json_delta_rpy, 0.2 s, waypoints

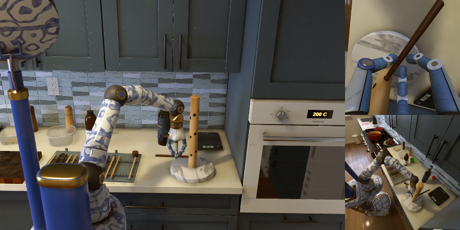R 477 -309 93, 0 -2 -100, 100 1 0, 19, tips 0 -19 147, 14 8 146, -14 8 146. Base. Camera -969 -372 906, 92 6 -38, 7 -100 1

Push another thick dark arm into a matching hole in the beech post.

{"arm": {"position": {"x": -0.1, "y": 0.2, "z": 0.0}, "rotation": {"roll": 0.0, "pitch": -0.1, "yaw": 0.1}, "grip": 0.17, "thumb": {"thumb_x": 0.0, "thumb_y": -0.4, "thumb_z": 0.2}, "index": {"index_x": 3.1, "index_y": 1.8, "index_z": 0.5}, "middle": {"middle_x": -2.0, "middle_y": 1.0, "middle_z": 0.4}}, "base": {"forward": 0.0, "left": 0.3, "turn_left": 0.0}}
